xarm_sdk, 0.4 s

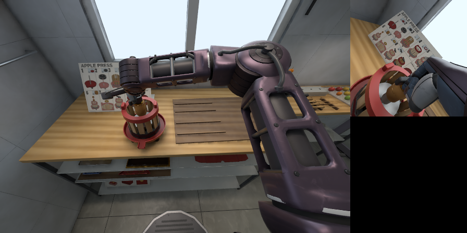R 513 143 241, 14 6 -99, 91 39 15, 0, tips 18 37 67, 14 41 105, 5 36 63, -8 34 56, -19 33 50. Base. Camera 132 -5 527, 71 -3 -70, -4 -100 0
arm.set_servo_cartesian([513.4, 142.9, 240.6, 171.3, 0.0, 113.1])
arm.set_gripper_position(0)
arm.move_thumb(18.0, 37.3, 67.5)
arm.move_index(14.3, 40.7, 104.8)
arm.move_middle(5.4, 36.4, 62.7)
arm.move_ring(-8.3, 34.0, 55.8)
arm.move_little(-18.8, 32.8, 50.3)
base.move(0.0, 0.0, 0.0)

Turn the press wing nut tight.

arm.set_servo_cartesian([585.9, 159.6, 238.8, 171.5, -0.1, 113.2])
arm.move_thumb(18.4, 36.6, 67.1)
arm.move_index(14.3, 40.0, 104.9)
arm.move_middle(5.4, 36.3, 63.1)
arm.move_ring(-8.3, 34.1, 55.8)
arm.move_little(-18.1, 32.2, 50.5)
base.move(0.2, -0.2, 0.0)
